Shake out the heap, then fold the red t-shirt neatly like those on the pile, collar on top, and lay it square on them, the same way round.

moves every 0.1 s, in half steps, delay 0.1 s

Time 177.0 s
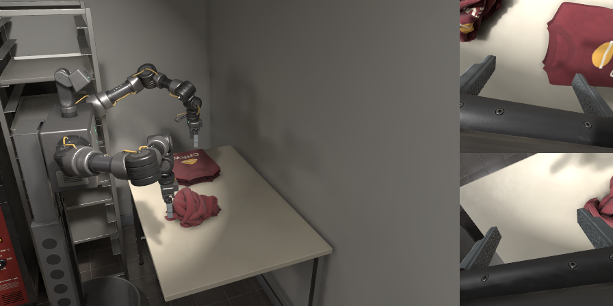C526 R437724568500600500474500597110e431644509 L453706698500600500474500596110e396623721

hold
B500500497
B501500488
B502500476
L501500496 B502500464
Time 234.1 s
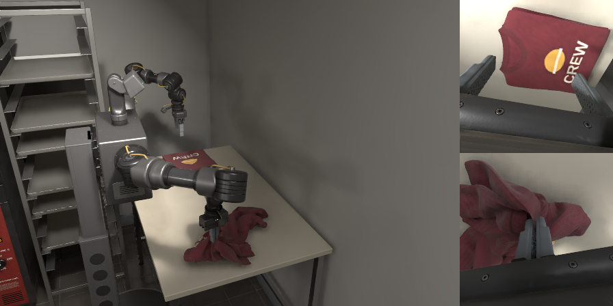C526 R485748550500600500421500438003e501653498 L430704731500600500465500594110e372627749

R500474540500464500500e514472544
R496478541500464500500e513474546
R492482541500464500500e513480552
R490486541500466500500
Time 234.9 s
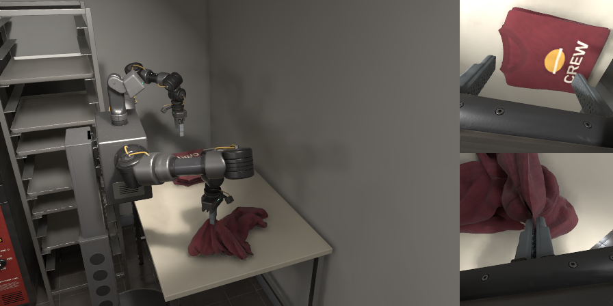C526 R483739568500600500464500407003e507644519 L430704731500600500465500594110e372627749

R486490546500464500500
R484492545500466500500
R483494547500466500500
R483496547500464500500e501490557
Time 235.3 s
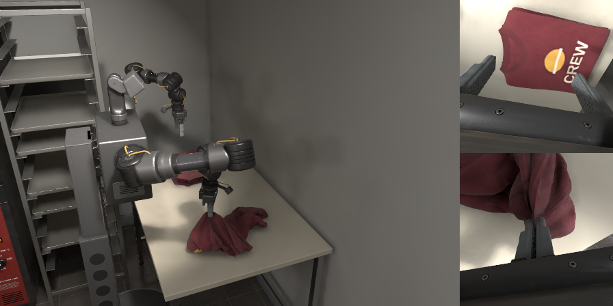C526 R480737578500600500490500400003e508643531 L430704731500600500465500594110e372627749

R482496547500464500500e500492556
R482498545502464501500e497498551
R482502545502464501500e494500555
R481504542500466500500e496504553
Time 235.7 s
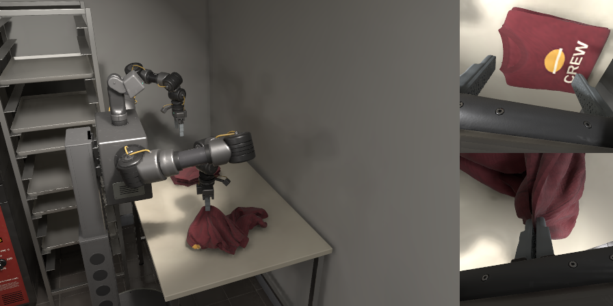C526 R476736588500600500517500401003e508642544 L430704731500600500465500594110e372627749

R476510543500464500500e495512557
R474514542500464500500e493512558
R473516542500464500500
R471520541502466501500
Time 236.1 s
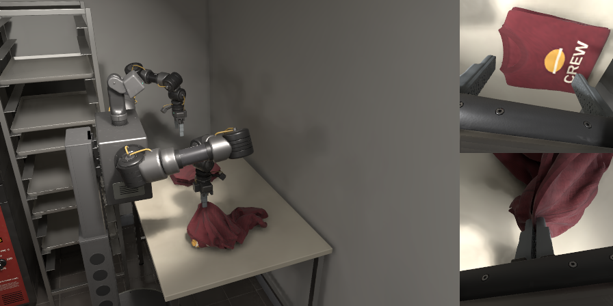C526 R472738596500600500539500408003e507643556 L430704731500600500465500594110e372627749

R469522541502466501500
R467524540500464500500
R467524538500464500500
R469526539502464501500
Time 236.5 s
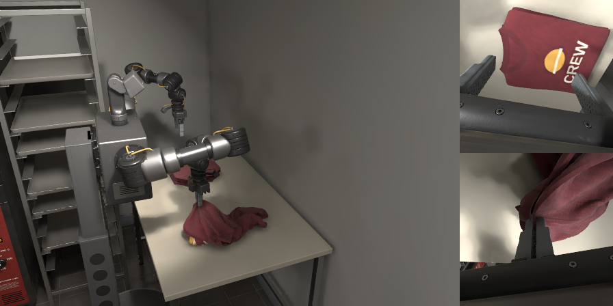C526 R466743605500600500562500421003e505648569 L430704731500600500465500594110e372627749

R471526539502464499500
R472526537501464498500
R472526535500466500500
R472530535500466500500
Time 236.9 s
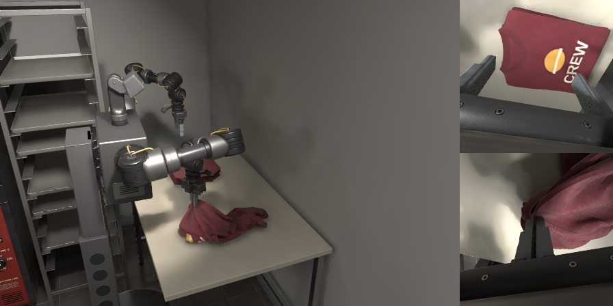C526 R459749615500600500583500444003e501654581 L430704731500600500465500594110e372627749

R472532535500464500500
R473532534502464501500
R475534534502464501500e473522540
R475536534500464500500
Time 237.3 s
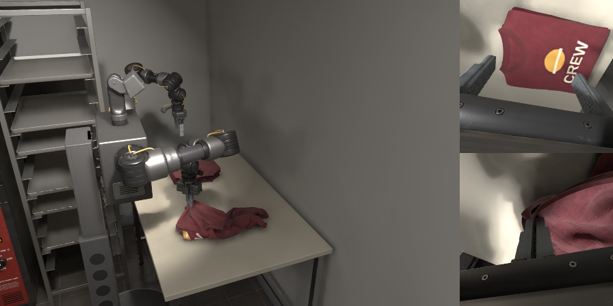C526 R453756623500600500594500467003e496660590 L430704731500600500465500594110e372627749

R475538534500464500500
R476538532502466501500
R480528523502474501500
R488518513500484500500
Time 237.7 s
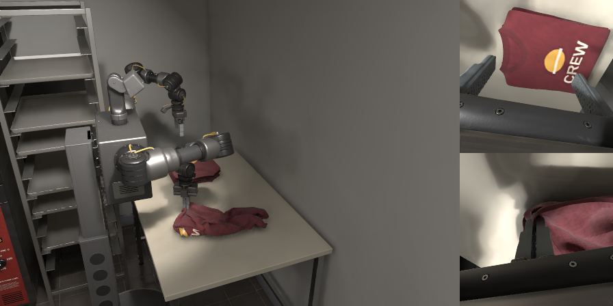C526 R448764630500600500600500493003e490665598 L430704731500600500465500594110e372627749

R496508507500492500500
R499502502
hold
hold
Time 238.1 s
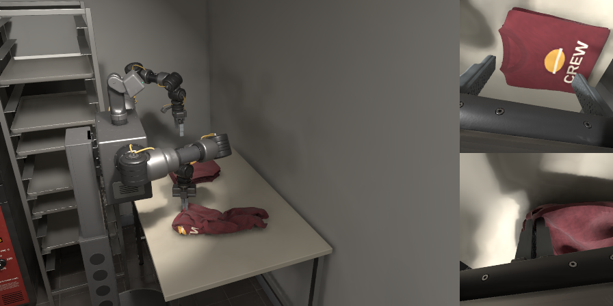C526 R446766632500600500600500501003e488667600 L430704731500600500465500594110e372627749

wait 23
R498500499500500500517
hold
R500500500
hold
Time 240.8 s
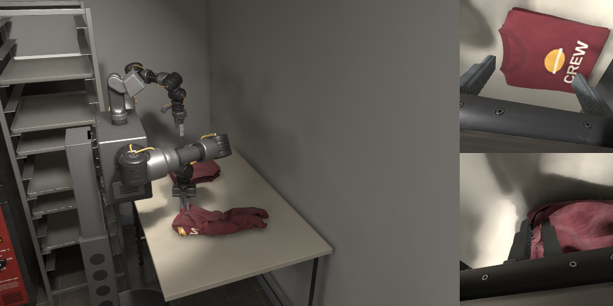C526 R446766632500600500600500500020e488667600 L430704731500600500465500594110e372627749

R500500500500500500520
hold
hold
hold
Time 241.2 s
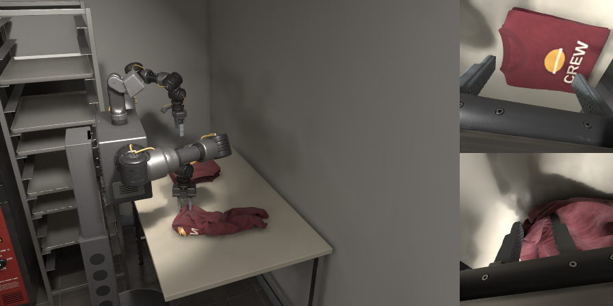C526 R446767632500600500600500500040e488667600 L430704731500600500465500594110e372627749

R501496498
R502478499500502500500
R506454502500506500505
R511432504500512500500
R516422501500518500500
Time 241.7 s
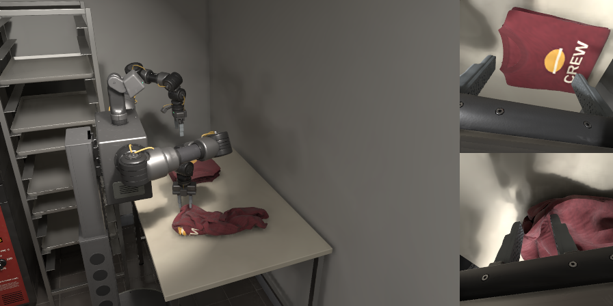C526 R447762632500600500600500498042e489663599 L430704731500600500465500594110e372627749

R523434494500526500500
R529452486500532500500
R534468471500534500500
R540474458500534500500
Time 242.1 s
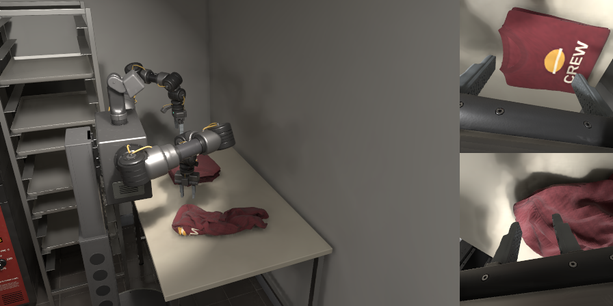C526 R450749632500600500599500483045e492653594 L430704731500600500465500594110e372627749

R543476448500534500500
R546478439498536499500
R546482432498536499500e535478425
R546488431500534500500e533482420
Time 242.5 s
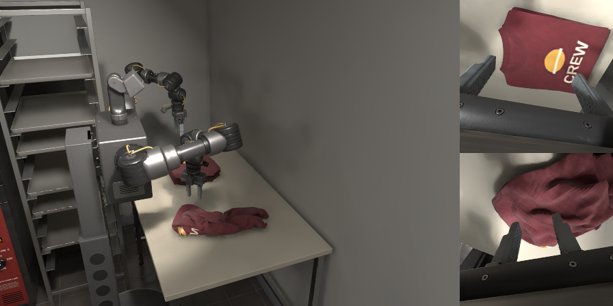C526 R459743622500600500591500459045e500649581 L430704731500600500465500594110e372627749

R545492428500534500500
R542494425500534500500
R541496421500534500500
R543496415498532499500
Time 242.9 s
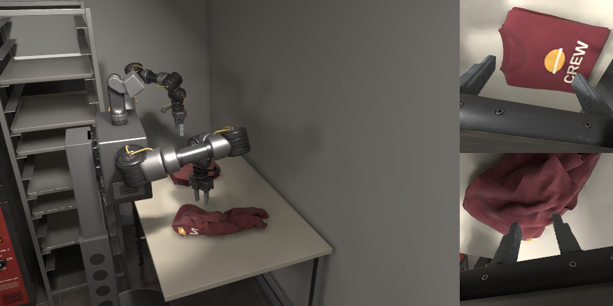C526 R470740605500600501575500434045e506646563 L430704731500600500465500594110e372627749

R542496410498530501500
R541496412500530500500
R540498412500530500500e501494387
R538498409498528499500
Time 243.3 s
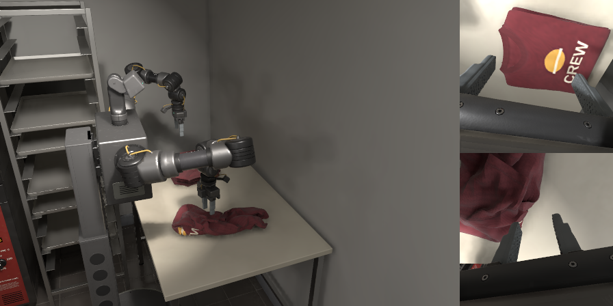C526 R478739588500600500560500420045e509646540 L430704731500600500465500594110e372627749

R536498411498526499500
R534498410500524500500
R534498408500524500500
R531500413500522500500
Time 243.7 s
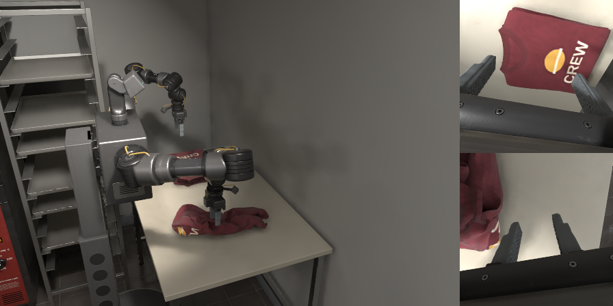C526 R486739566500600500540500408045e506646514 L430704731500600500465500594110e372627749

R524500434498518499500
R515500459498512499500e480498456
R507500483
hold
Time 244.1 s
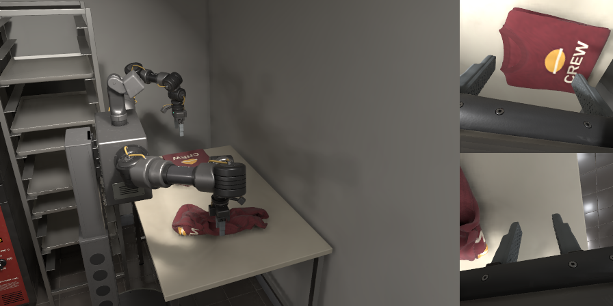C526 R491739551500600500527500404045e500648496 L430704731500600500465500594110e372627749

hold
hold
L507506490498508499500
L516514482498518499496
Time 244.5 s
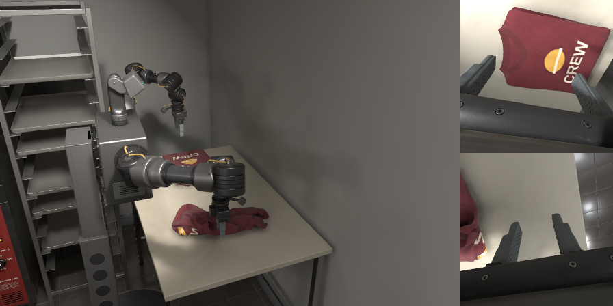C526 R492739551500600500526500404045e499647496 L430704731500600500465500594110e372627749

R500500500 L523524473497526497500
L528530465495532494496
L529532461495534494500
L527532460495534494500
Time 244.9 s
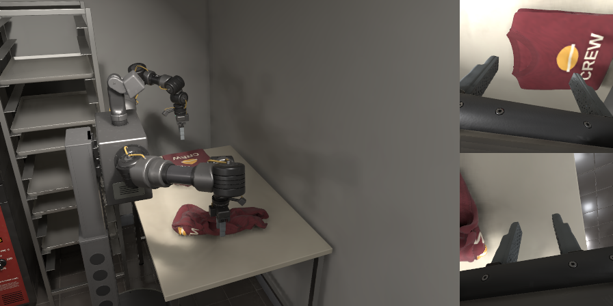C526 R492739551500600500527500404045e499648496 L433708727502600498480502598103e377628749

L526532458495534494500
L524532457495534496495e537518503
L522534456495536496500
L520536454494534494497
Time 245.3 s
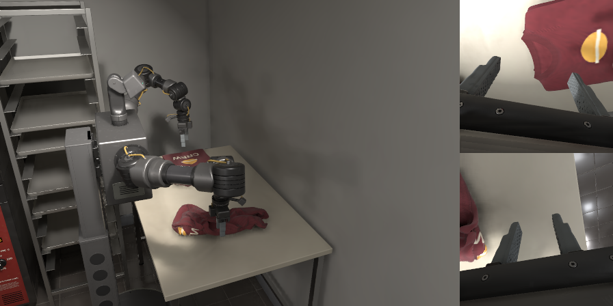C526 R492739551500600500527500404045e499648496 L440716716504600493509506599098e386630749

L519534451494534494500e537526501
L519534451495536494500e541530502
L517536451495536496500e545522497
L517536451493534496495
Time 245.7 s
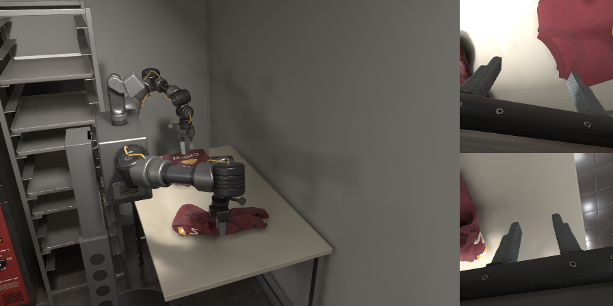C526 R492739551500600500527500404045e499647496 L444724706505599488535509593095e394635749

L515536450494534494500
L513536450494532492500
L514536448493532489500
L513536445491532487496
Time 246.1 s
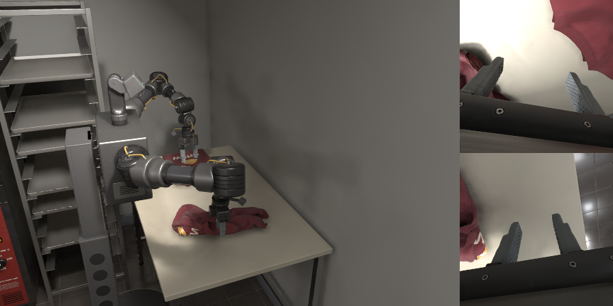C526 R492739551500600500527500404045e499647496 L447731697505598483555511583090e404639747

L509538442491532487500
L508540440491532487500
L508538440491530487500e533532493
L506538439490530486497e533538489
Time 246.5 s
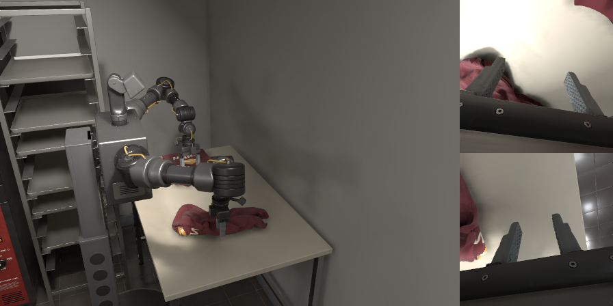C526 R492739551500600500527500404045e499647496 L449740683509596475576510564086e412647746

L503540436490532486500e533546489
L501540435491532487500e535546488
L499542435491532487500e536548484
L498540437491530487497
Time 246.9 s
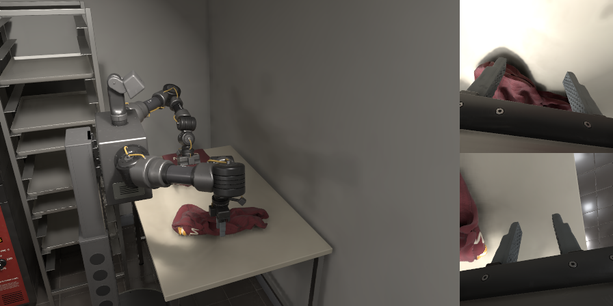C526 R492739551500600500527500404045e499647496 L450749669511593466590505543083e420656743

L498530451493522489500
L499516470495514494500
L498508487497506497500
hold
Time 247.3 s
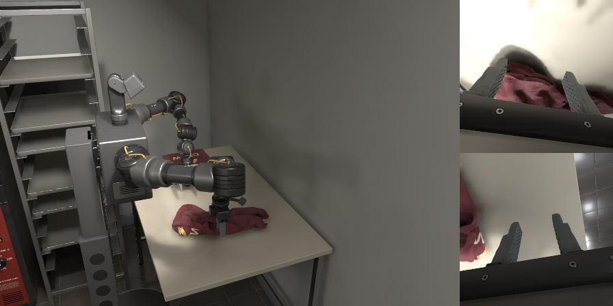C526 R492739551500600500527500404045e499647496 L450755659511591460596501528080e425664739

hold
hold
R494500519500492500500 L499500502
R488500540500482500500 L498500506
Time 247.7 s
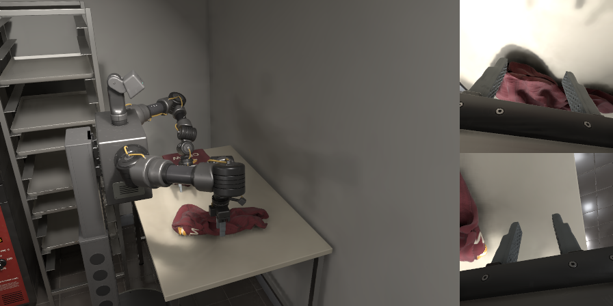C526 R492739551500600500527500404045e499647496 L450756658511590459597500526080e425665740

R481500561500474500500 L497500510498500499500
R475500574500468500503 L496502511496500499500
R471502581500464500500 L497502510496500499500
R470504579500464500500e523494601 L497502510496500499500
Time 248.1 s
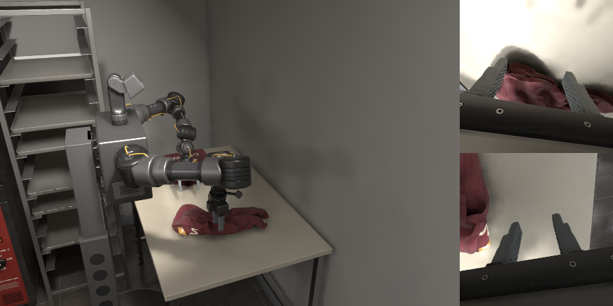C526 R488739563500600500544500410045e505647510 L449756659512590458596500526080e423666741

R469504574502464501500e513494600 L498502508
R468504572502464501500 L498502508496500499500
R468504572500464500500 L498502508
R468504572500464500500 L497504510496500499500
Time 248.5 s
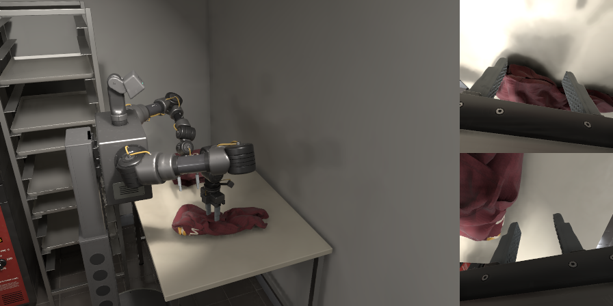C526 R483740578500600500564500423048e509646532 L449757661512589456597500526080e419667744

R466506571500464500500 L497504510
R466506569502464501500 L497504510498500499500
R467508567502464501500 L496502507496500499500
R466508563500464500500 L496502505
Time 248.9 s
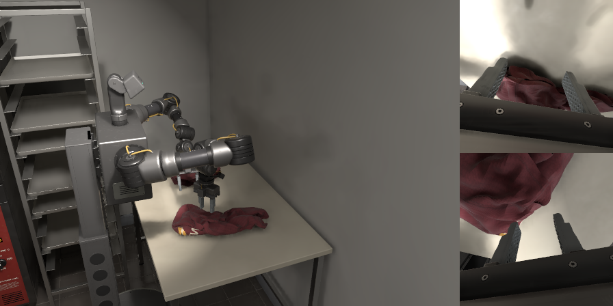C526 R475741595500600500584500446048e509648552 L448757663513588454597500526080e415668745

R464508562500464500500e480500580 L498504508496500499500
R464508562500464500500e480502573 L497504510496500499500
R462510562500464500500e475510574 L497504510496500499500
R457514560502464501500e469514574 L498504508494500498500
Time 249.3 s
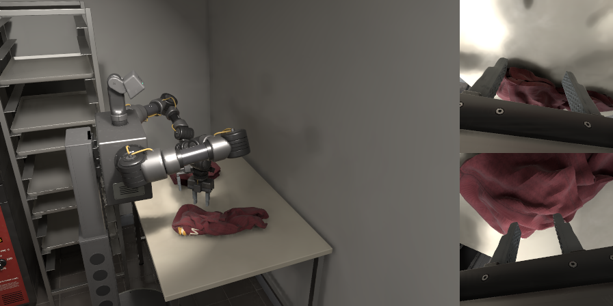C526 R467743609500600499596500471048e505649569 L448758665513586451597500526080e411669747

R453520559502464501500 L498506508
R451522558500464500500 L498506508496500499500
R455524553500464500500 L498506506494500498500
R459526546502464501500 L498506506494500498500
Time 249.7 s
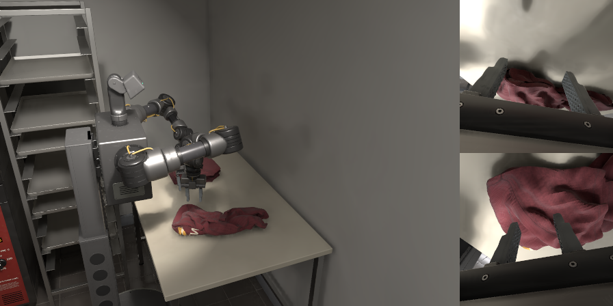C526 R458747622500600499600500497048e498653585 L447759667514584448597500526080e408671749

R467528534502464501500 L499502504494500498500
R478534523502468501500 L499500502
R488556513500480500500 L500500500498500499500
R494572506
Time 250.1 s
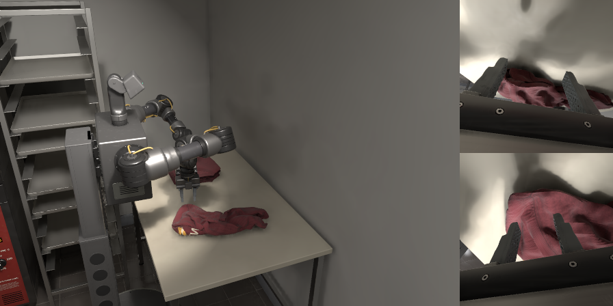C526 R451752630500600500598500521048e492658595 L447760668515582445597500526080e404672750

R495564503
R498540499
R501518498
R500506500
